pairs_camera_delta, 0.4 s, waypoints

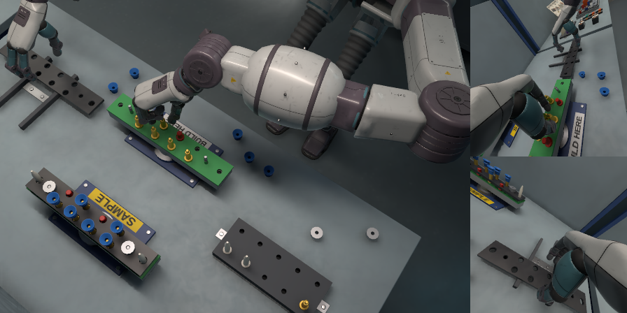R -489 -241 1210, -2 45 89, -59 72 -37, 71, tips 22 12 154, 30 104 155, 6 104 155. L -172 -89 1106, -2 47 88, 100 -7 6, 13, tips 21 -35 153, 23 -81 155, 9 -55 88. Base. Camera 1058, 2 -45 -89

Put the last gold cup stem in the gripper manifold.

R: position x=+0 y=+0 z=+0 grip=-1 thumb thumb_x=+0 thumb_y=+0 thumb_z=+0 index index_x=+0 index_y=+0 index_z=+0 middle middle_x=+0 middle_y=+0 middle_z=+0 | L: position x=+29 y=+13 z=-52 rotation rx=+0.0 ry=+0.0 rz=+0.0 grip=-1 thumb thumb_x=+0 thumb_y=+0 thumb_z=+0 index index_x=+0 index_y=+0 index_z=+0 middle middle_x=+0 middle_y=+0 middle_z=+4 | base forward=+0 left=+0 turn_left=+0.0
